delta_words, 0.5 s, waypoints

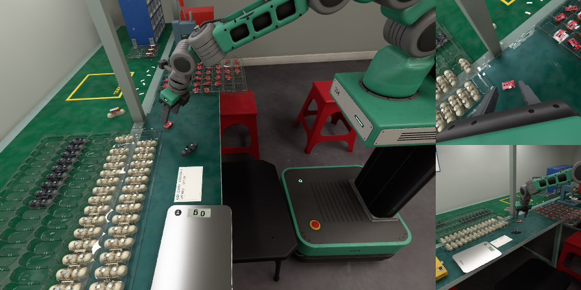R -204 488 667, -39 90 21, 48 0 88, 54. Camera 546, -4 70 71, 100 5 0

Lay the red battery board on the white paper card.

R left 16 down 41 away 6 cw 1 close 4
